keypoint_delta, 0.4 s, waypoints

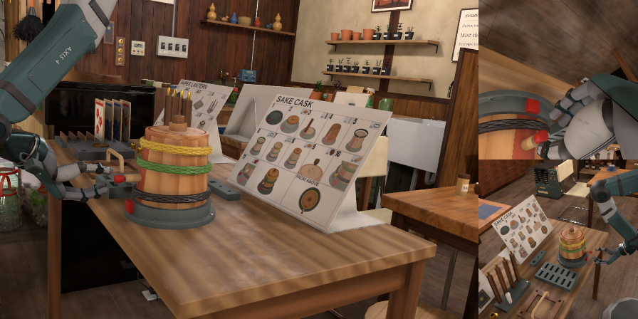R -252 239 834, 84 4 55, -30 86 40, 34, tips 15 22 125, 22 70 126, 4 71 125. Base. Camera 323, 2 20 98, 100 -9 0

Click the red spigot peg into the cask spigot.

R498500498498506503503494498t500506500i500495500m500495500
